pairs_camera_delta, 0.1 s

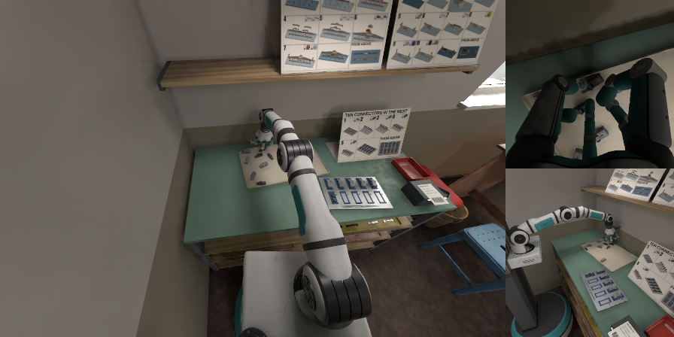R 65 -156 1093, -4 46 89, 49 78 -39, 25, tips 0 -20 147, 25 -8 108, 12 17 147, -12 17 147, -25 -9 108. Base. Camera 794, 0 -64 -77

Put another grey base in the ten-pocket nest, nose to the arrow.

position x=+0 y=+12 z=+13 grip=+1 thumb thumb_x=+0 thumb_y=-1 thumb_z=+0 index index_x=+0 index_y=+0 index_z=+0 middle middle_x=+1 middle_y=+0 middle_z=+0 ring ring_x=+0 ring_y=+0 ring_z=+0 little little_x=+0 little_y=+0 little_z=+1 | base forward=+0 left=+0 turn_left=+0.0
